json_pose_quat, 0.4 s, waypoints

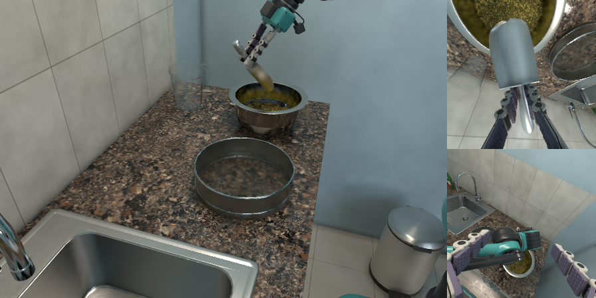R 446 -264 577, 81 28 -51, 38 -92 9, 116. L 682 -214 250, 49 28 -83, -66 74 -14, 16. Camera 462 721 599, 24 -79 -57, -95 -30 1
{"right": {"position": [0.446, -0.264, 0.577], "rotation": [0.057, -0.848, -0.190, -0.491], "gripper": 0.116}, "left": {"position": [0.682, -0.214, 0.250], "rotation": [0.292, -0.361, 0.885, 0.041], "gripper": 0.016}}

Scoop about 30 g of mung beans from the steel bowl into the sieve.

{"right": {"rotation": [0.056, -0.848, -0.190, -0.492]}, "left": {"position": [0.679, -0.219, 0.192], "rotation": [0.322, -0.371, 0.865, 0.102], "gripper": 0.000}}
